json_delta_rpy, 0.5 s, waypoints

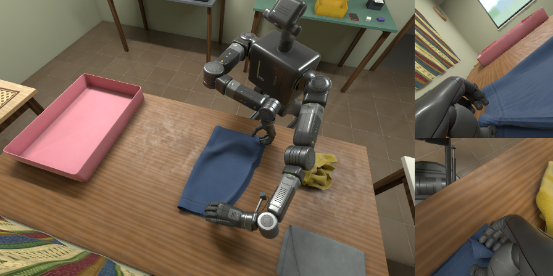R 294 163 42, 35 -31 -88, -68 57 -47, 38, tips 15 20 124, 21 73 125, 4 73 125, -13 72 122, -28 74 109. L 703 316 36, 28 -43 -86, -48 71 -52, 35, tips 15 -22 125, 21 -72 125, 4 -72 125, -12 -70 121, -27 -72 110. Base. Camera 873 459 870, -36 -44 -82, -79 62 2

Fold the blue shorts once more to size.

{"right": {"position": {"x": -0.2, "y": 1.3, "z": -1.5}, "rotation": {"roll": 1.8, "pitch": 1.7, "yaw": 0.0}, "grip": 0.37, "thumb": {"thumb_x": 0.0, "thumb_y": 1.0, "thumb_z": 0.0}, "index": {"index_x": 0.1, "index_y": -1.5, "index_z": 0.1}, "middle": {"middle_x": -0.1, "middle_y": -0.2, "middle_z": 0.1}, "ring": {"ring_x": 0.0, "ring_y": 0.5, "ring_z": 0.0}, "little": {"little_x": 0.1, "little_y": 0.4, "little_z": -0.1}}, "left": {"position": {"x": -8.7, "y": 10.4, "z": 2.3}, "rotation": {"roll": 0.5, "pitch": 0.8, "yaw": 0.8}, "grip": 0.33, "thumb": {"thumb_x": -0.1, "thumb_y": -1.2, "thumb_z": -0.3}, "index": {"index_x": 0.0, "index_y": 2.4, "index_z": -0.3}, "middle": {"middle_x": 0.0, "middle_y": 1.0, "middle_z": 0.0}, "ring": {"ring_x": 0.0, "ring_y": -0.3, "ring_z": -0.1}, "little": {"little_x": 0.1, "little_y": -0.1, "little_z": 0.0}}}
